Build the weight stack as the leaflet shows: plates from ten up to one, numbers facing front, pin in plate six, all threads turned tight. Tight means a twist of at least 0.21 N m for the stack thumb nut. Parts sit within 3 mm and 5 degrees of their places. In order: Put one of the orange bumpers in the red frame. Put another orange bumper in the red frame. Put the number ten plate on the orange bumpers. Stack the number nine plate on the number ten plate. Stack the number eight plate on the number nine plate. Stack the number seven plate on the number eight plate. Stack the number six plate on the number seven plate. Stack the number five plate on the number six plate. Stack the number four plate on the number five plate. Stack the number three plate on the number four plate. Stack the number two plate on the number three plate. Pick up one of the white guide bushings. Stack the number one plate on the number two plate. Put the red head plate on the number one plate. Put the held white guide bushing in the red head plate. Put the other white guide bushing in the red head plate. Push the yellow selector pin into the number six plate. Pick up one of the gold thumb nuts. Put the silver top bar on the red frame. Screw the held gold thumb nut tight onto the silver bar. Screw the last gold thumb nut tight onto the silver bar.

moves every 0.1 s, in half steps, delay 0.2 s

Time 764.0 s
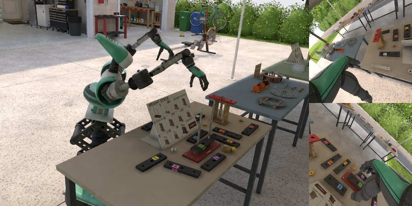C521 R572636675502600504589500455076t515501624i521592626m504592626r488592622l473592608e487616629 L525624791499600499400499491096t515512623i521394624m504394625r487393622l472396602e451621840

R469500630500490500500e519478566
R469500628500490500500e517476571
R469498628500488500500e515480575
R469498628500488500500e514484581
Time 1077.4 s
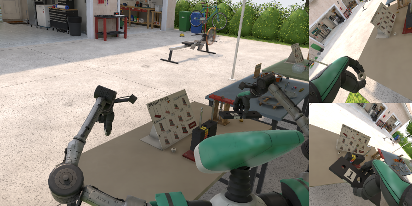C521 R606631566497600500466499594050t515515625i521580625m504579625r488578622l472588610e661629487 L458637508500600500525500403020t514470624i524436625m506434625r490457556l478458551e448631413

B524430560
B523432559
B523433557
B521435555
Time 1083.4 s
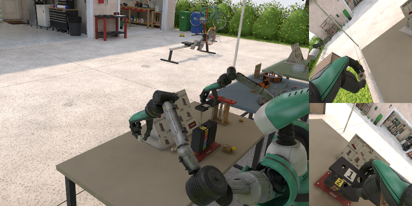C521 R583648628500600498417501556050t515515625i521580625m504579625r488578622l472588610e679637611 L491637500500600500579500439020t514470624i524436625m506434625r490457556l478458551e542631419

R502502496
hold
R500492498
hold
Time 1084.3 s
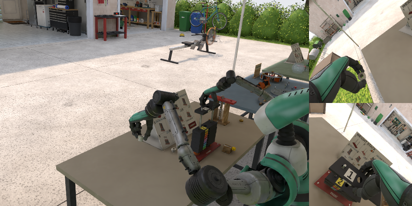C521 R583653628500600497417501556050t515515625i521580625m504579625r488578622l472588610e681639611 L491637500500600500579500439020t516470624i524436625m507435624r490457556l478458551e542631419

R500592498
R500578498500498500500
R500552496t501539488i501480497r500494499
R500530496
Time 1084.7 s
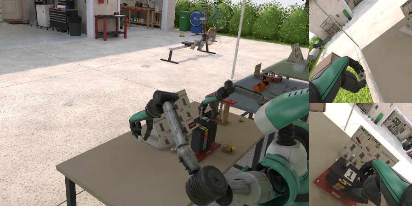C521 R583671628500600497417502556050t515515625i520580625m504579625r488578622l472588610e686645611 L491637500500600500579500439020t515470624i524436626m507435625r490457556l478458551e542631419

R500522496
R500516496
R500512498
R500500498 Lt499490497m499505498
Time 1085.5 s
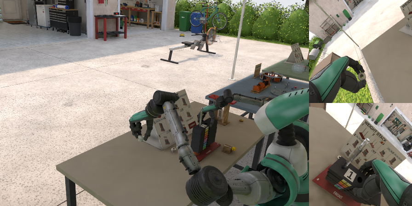C521 R583679628499600498417501556050t514514624i522580626m504579625r487578622l472588610e687647611 L491637500500600500579500439020t514470624i524436626m506435625r490457556l478458551e542631419

Rt500499500i500501500m500501500r500501500
Rt500499500i500501500m500501500r500501500
Rt500499500i500502500m500502500r500502500l500502499
Rt500498500i500502500m500502500r500503500l500503499
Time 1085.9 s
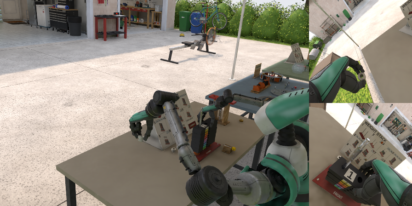C521 R583680628499600498417501556053t514513625i522581626m504580625r487579622l472588610e687647611 L491637500500600500579500439020t514470624i524436626m506434625r490457556l478458551e542631419

Rt500494500i500505500m500506500r500506500l500507498
Rt501490500i500510500m500510500r500510500l499512495
R500500502m500509500r500509500l499511496
Rt501496500i499504500m500504500
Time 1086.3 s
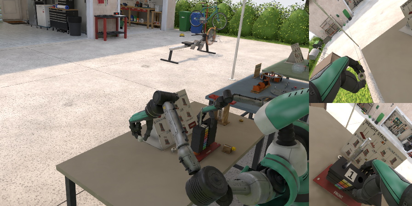C521 R583680628500600497417501556058t514510625i522584626m504583625r487582622l473589609e687647611 L491637500500600500579500439020t514470624i524436626m506434625r490457556l478458551e542631419

Ri499499500l500501500
hold
Rl500498501
Rl500497501
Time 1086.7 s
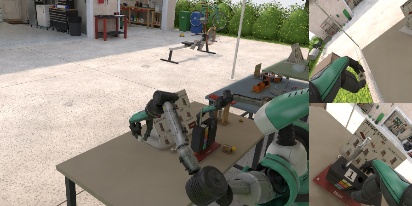C521 R583680628500600497417502556073t515503625i521591626m504591625r487591622l472598605e687647611 L491637500500600500579500439020t514470624i524436626m506434625r490457556l478458551e542631419

R502492500t500498500i500502500m500502500r500502500l500498501
R502476500l500498501
R504450496500498500500t500499500l500498501
R507424490500492500500
R516410479500482500500e502476498
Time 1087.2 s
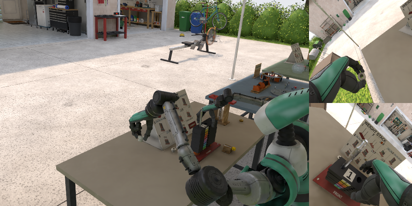C521 R583677628500600497417501556076t515501625i521592626m504592625r487592622l472596607e687647611 L491637500500600500579500439020t514470624i524436626m506434625r490457556l478458551e542631419

R528406466500470500500e514478495
R539418455500456500500e525486492
R548438447500446502500
R544454449500440502500
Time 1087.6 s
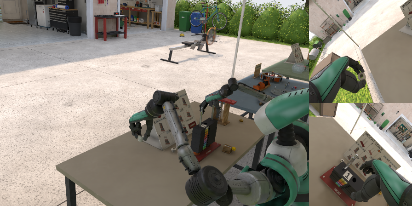C521 R587660623500600498409501542076t515501625i521592626m504592625r487593622l472594608e688643611 L491637500500600500579500439020t514470624i524436626m506434625r490457556l478458551e542631419

R533462458500438500500
R518462473498438500500
R505464482498440500500
R497464492498440500500
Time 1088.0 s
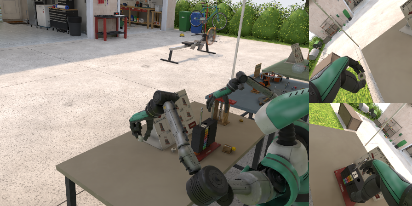C521 R595649613500600499400500497076t515501625i521592626m504592625r487593622l472594608e691642610 L491637500500600500579500439020t514470624i524436626m506434625r490457556l478458551e542631419

R488464499500440500500e445480508
R482464505500440500500e433474505
R477464508500442500500
R477470510498450500500
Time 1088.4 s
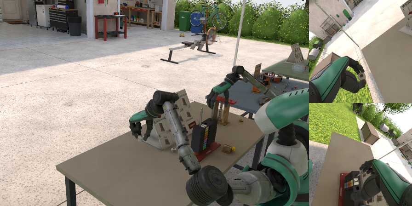C521 R594643613501600498408500461076t515501625i521592626m504592625r487593622l472594608e685640611 L491637500500600500579500439020t514470624i524436626m506434625r490457556l478458551e542631419

R481474511500462500500
R489486507500476500500
R496494504
hold
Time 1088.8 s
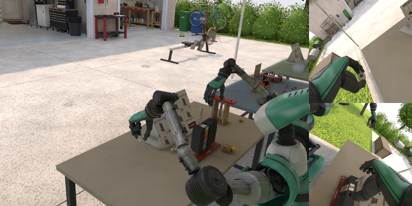C521 R589637615501600498427500432076t515501625i521592626m504592625r487593622l472594608e669635611 L491637500500600500579500439020t514470624i524436626m506434625r490457556l478458551e542631419

hold
hold
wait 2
Li500505498m500505499 B500497501
B501491502
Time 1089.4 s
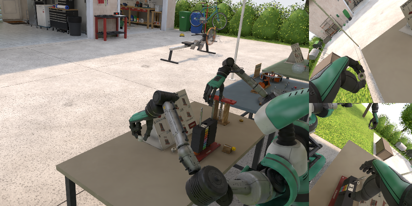C521 R589637615501600498427500432076t515501625i521592626m504592625r487593622l472594608e668635611 L491637500500600500579500439020t514470624i524436626m506434625r490457556l478458551e542631419

B501483504
B502476505
B502470506
B503464507
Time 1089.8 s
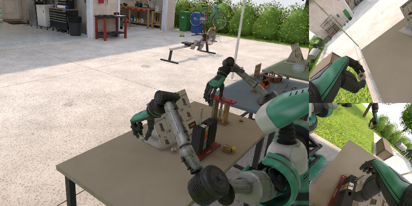C521 R591637619501600498428500431076t515501625i521592626m504592625r487593622l472594608e670635616 L494637503501600500580500440020t514470624i524436625m506434625r490457556l478458551e546631423

B503458509
B504452511
Lt502491498i499504499 B505446512
B505441512
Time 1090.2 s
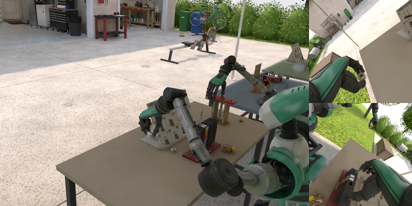C521 R596637629501600498429500430076t515501625i521592626m504592625r487593622l472594608e674635626 L501637511501600500581500442020t514470624i524436625m506434625r490457556l478458551e553631431

B505437513
B506434514
B506432515
B506429515
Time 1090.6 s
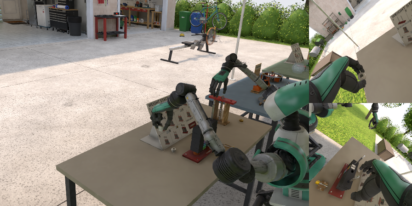C521 R604637648501600498432500427076t515501625i521592626m504592625r487593622l472594608e682635647 L514637527500600500583500444020t515470624i524436625m506434625r490457556l478458551e567631447

B506427515
B507426516
B507426516
B507426516
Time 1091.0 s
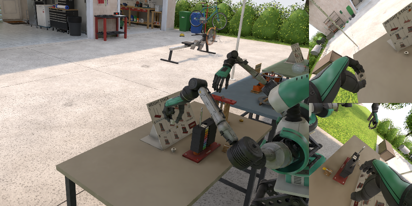C521 R614637674501600498435500424076t515501625i521592626m504592625r487593622l472594608e692635679 L529637548500600500586500449020t515470624i524436625m506435625r490457556l478458551e589631473

B506427515
B506428515
B506431515
B506434514
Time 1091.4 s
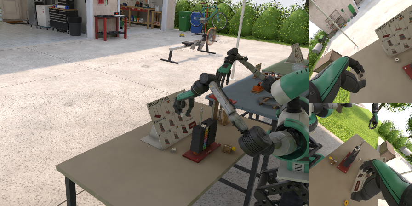C521 R621637697501600498439500421076t515501625i521592626m504592625r487593622l472594608e700635706 L543637568500600500588500452020t515470624i524436625m506435625r490457556l478458551e605631496

B505438513
B505441512
B505446512
B504451510
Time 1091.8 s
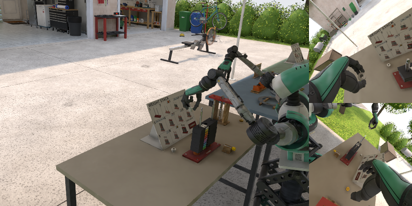C521 R626637716501600498441499419076t515501625i521592626m504592625r487593622l472594608e704635724 L552637584500600500590500455020t515470624i524436625m506435625r490457556l478458551e616631512

B503457509
B503463508
B503470507
B502477505
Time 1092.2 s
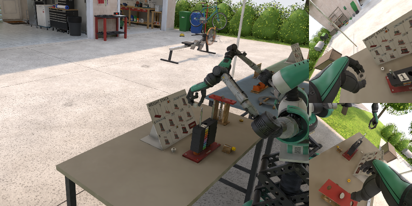C521 R631637732501600498444499417076t515501625i521592626m504592625r487593622l472594608e708635743 L560637598500600500591500458020t515470624i524436625m506435625r490457556l478458551e626631528

B501483503
B500490502
hold
hold
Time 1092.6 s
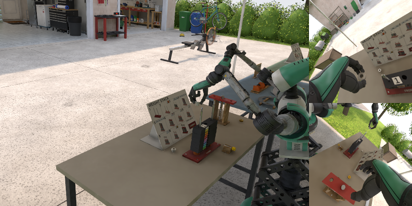C521 R632637739502600498445499417076t515501625i521592626m504592625r487593622l472594608e710635753 L563637604500600500591500459020t515470624i524436625m506435625r490457556l478458551e631631536

hold
hold
R502500502
hold
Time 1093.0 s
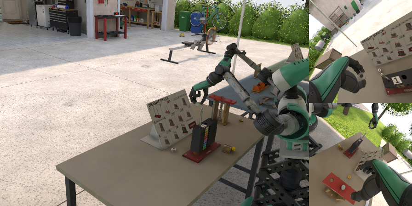C521 R632637738502600499445500417076t515501625i521592626m504592625r487593622l472594608e710635753 L563637604500600500591500459020t515470624i524436625m506435625r490457556l478458551e632631537

hold
hold
R502516500
R504538502
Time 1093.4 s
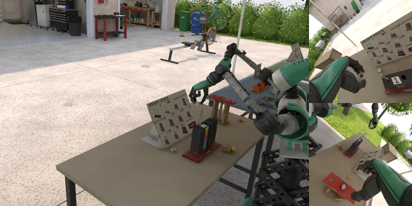C521 R632637739502600498445500417076t515501625i521592626m504592625r487593622l472594608e710635753 L564637604500600500591500459020t515470624i524436625m506435625r490457556l478458551e632631537

R506572502
R508596505500502500500
R508610505
R508606505500502500500e545534511
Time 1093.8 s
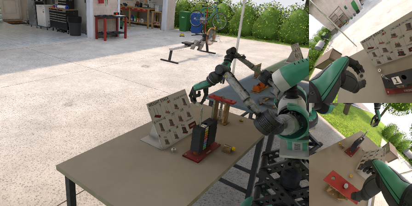C521 R633647739502600499445500417076t515501625i521592626m504592625r487593622l472594608e713639755 L564637604500600500591500459020t515470624i524436625m506435625r490457556l478458551e632631537

R508584503
R506556500
R504526500
R500508500
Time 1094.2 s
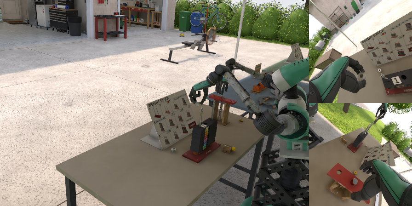C521 R634667740502600499444500417076t515501625i521592626m504592625r487593622l472594608e722647758 L564637604500600500591500459020t515470624i524436625m506435625r490457556l478458551e632631537

hold
hold
hold
hold
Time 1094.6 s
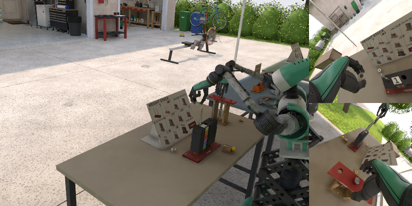C521 R634668740502600498444500417076t515501625i521592626m504592625r487593622l472594608e723648758 L564637604500600500591500459020t515470624i524436625m506435625r490457556l478458551e632631537

hold
R500512498t500503500i500498500m500497500r500497500l500498501
R500528498
R500548498
R498556498i500501500
R498554498t500508500i500498500m500498500
R500540500t499500500m500499500
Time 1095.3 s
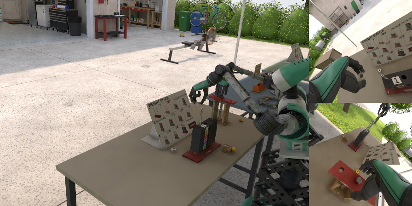C521 R634673739502600499444500417071t515504625i521591626m504590625r487590622l472592608e724649758 L564637604500600500591500459020t515470624i524436625m506435625r490457556l478458551e632631537

R502520500t500505500i500499500m500498500
Rt500496500m500501500
R500498500
hold
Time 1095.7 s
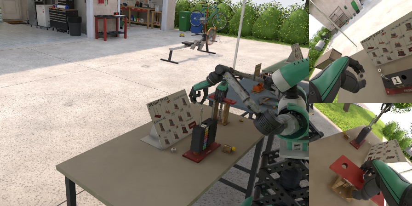C521 R634682739502600498444500417066t515508625i521589626m504588625r487590622l472592608e725652758 L564637604500600500591500459020t515470624i524436625m506435625r490457556l478458551e632631537

Rt500502500m500497500r500497500l500497501
Rt500508500i500495500m500491500r500492500l500492501
Rt500510500i500491500m500488500r500488500l500488501
Rt500510500m500488500r500488500l500489500
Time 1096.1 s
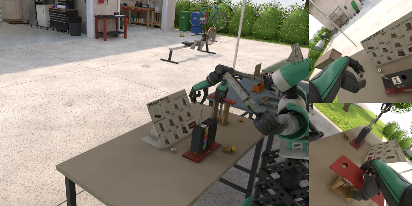C521 R634682739502600498444500417069t515505625i521590626m504589625r487589622l472591608e725652758 L564637604500600500591500459020t515470624i524436625m506435625r490457556l478458551e632631537

Rt500510500i500491500m500489500r500489500l500490499
Rt500497500i500489500m500500499r500499500l500497500
Rt500503499i500498499m500499499r501499500l500499500
Rt501517497i500495498m500497498r501497499
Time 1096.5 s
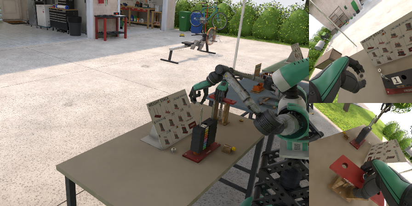C521 R634682739502600498444500417050t515513625i521581626m504577626r487577622l472577609e725652758 L564637604500600500591500459020t515470624i524436625m506435625r490457556l478458551e632631537

Rt502530493i500490497m500492498r501496499l500499500
Rt502531493i500487498m500491498r500495499
Rt502532493i500483498m500489498l500498500
hold
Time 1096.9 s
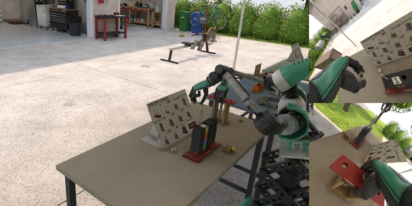C521 R634682739502600499444500417047t515515624i521579625m504576625r488577622l472577609e725652758 L564637604500600500591500459020t515470624i524436625m506435625r490457556l478458551e632631537

Ri499483497l501497500
Rt501530492r500494499
Rt501531492
hold
R500494498
R500492498
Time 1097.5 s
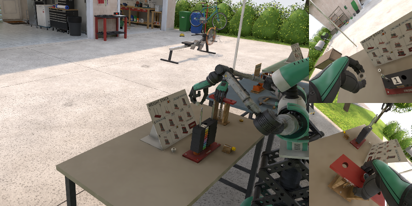C521 R634683740502600499444500417044t516516624i521578625m504574625r487576622l472576609e725652758 L563637604500600500591500459020t515470624i524436625m506435625r490457556l478458551e632631537

R500490496
hold
R500490496
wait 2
R500482498
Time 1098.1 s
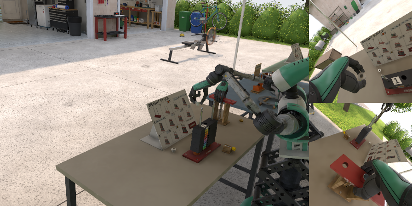C521 R634683739502600499444500417045t516516624i520577625m503573625r487576622l472576609e725652758 L563637604500600500591500459020t515470624i524436625m506435625r490457556l478458551e632631537

R500472498
R500462498
R502464498
R502464498
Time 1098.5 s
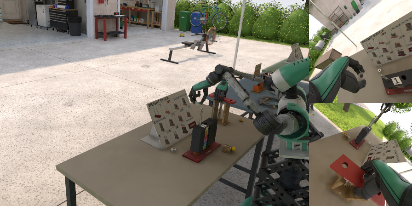C521 R633680739502600498444500417045t516516624i520578625m503573625r487576622l473575609e725652758 L563637604500600500591500459020t515470624i524436625m506435625r490457556l478458551e632631537

hold
Rt499532492m501493498l499498500 Lt500490498i499505499m500506498
hold
hold
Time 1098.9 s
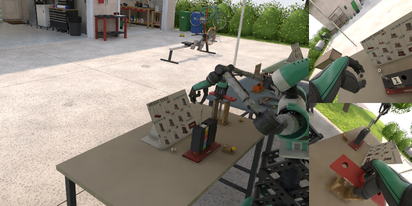C521 R633676739502600498444500417045t516516624i520578625m504573625r487575622l472575609e724650758 L563637604500600500591500459020t515470624i524436625m506435625r490457556l478458551e632631537

hold
R504490498
R504492498
hold
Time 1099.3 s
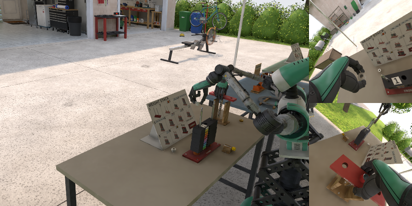C521 R633677739502600498444500417045t515516624i520577625m504573625r487576622l472575609e724651758 L563637604500600500591500459020t514471624i524436626m506435625r490457556l478458551e632631537

hold
R502490496
hold
R500486494500502500500
R497474490500508500500
R491462479500514500500
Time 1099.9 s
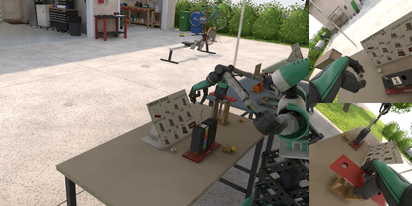C521 R634677739502600498444500417045t515516624i520577625m504573625r487576622l472575609e724651758 L563637604500600500591500459020t514471624i524436626m506435625r490457556l478458551e632631537

R486456471500520502500e496486500
R482456465500522502500e500482498
R483458463500524500500
R483456463500524502500i501484498l501497500
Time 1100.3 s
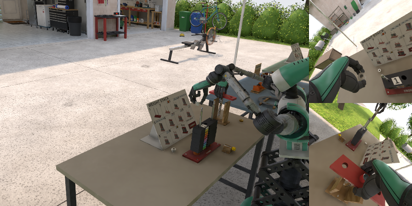C521 R632673736502600498437499423045t515516624i520577625m504573625r487576622l472575609e723649758 L563637604500600500591500459020t514471624i524436626m506435625r490457556l478458551e632631537

R483462463500526500500
R481458463500526502500
R481458463500526502500
R483458463502524500500
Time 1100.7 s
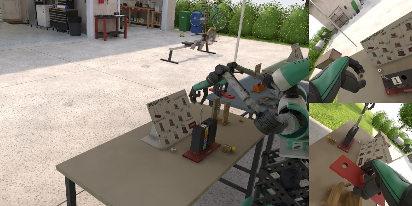C521 R627666728502600497423499436045t515516624i521578626m504573625r487576622l472576609e721646757 L563637604500600500591500459020t514471624i524436626m506435625r490457556l478458551e632630537

R483458463502524500500
R481458463500526502500
R479458458500530502500e476472492
R473450450500534500500e471466490
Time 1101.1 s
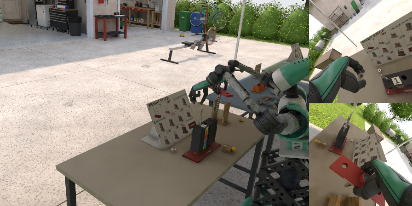C521 R623660721501600498413500451045t515516624i522577626m504573625r487576622l473576609e717643756 L563637604500600500591500459020t514471624i524436626m506435625r490457556l478458551e632630537

R465436433500546500500e449452478
R456424419500556502500e432438465
R450416408500564502500e419424448
R449414404500566500500e411416429
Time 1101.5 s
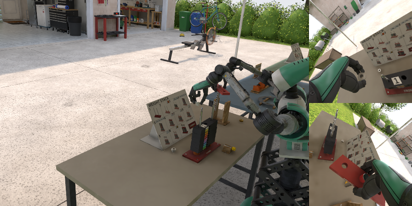C521 R618653712501600497404500472045t515515624i522577626m504573625r487576622l473576609e711637754 L563637604501600500591500459020t514471624i524436626m506435625r490457556l478458551e632631537

R447412402500568500500e412410410
R449412406502568502500e417412392
R454420415502562502500e430424385
R461430429500552502500t500531492i499485497l500498500e444440390 Lt502490497
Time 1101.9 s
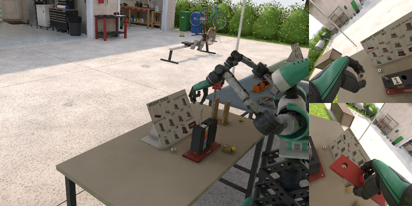C521 R607637693499600497401500516044t515516624i522577626m504573625r487576622l473576609e694621741 L563637604500600500591500459020t514471624i524436626m506435625r490457556l478458551e632631537

R474448448500538502500e462460413
R486466469500524500500e478480442
R495480488500512500500e494490472
Re501494490
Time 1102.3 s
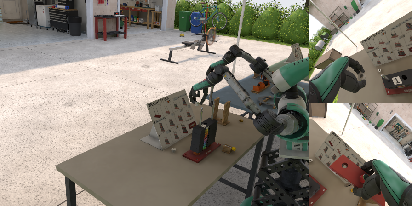C521 R598625678498600497414499551044t515516624i521577625m504573625r487575622l472576609e681609720 L563637604500600500591500459020t515470624i524436626m506435625r490457556l478458551e632631537

hold
hold
hold
R504488498
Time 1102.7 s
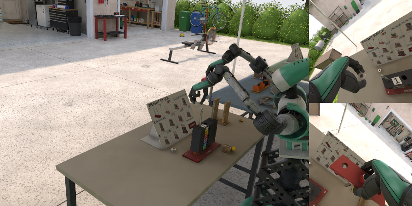C521 R597624677498600497417500556044t515516624i521577625m504573625r487575622l472576609e680608716 L563637604500600500591500459020t515471624i524436626m506435625r490457556l478458551e632631537

B500505500
B500514499
B501526499
B501537499
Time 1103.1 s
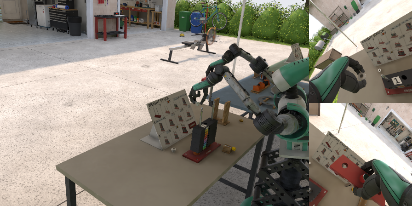C521 R597624677498600497417500556044t515516624i521577625m504573625r487575622l472576609e679608714 L563637604500600500591500459020t515471624i524436626m506435625r490457556l478458551e631631535

B501547499
B501554498
R502490494502500500500 B501557498
B501556498
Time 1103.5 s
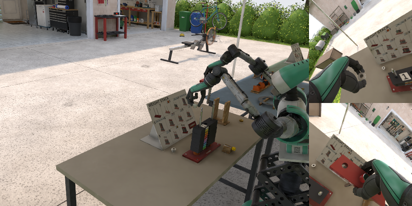C521 R591624665498600497417500556044t515516624i521577625m504573625r487575622l472576609e674608704 L557637592500600500591500459020t515471624i524436626m506435625r490457556l478458551e625631524

Lt500490497m500505498 B501553498
R506488502 B502548498
B501541498
B501531498
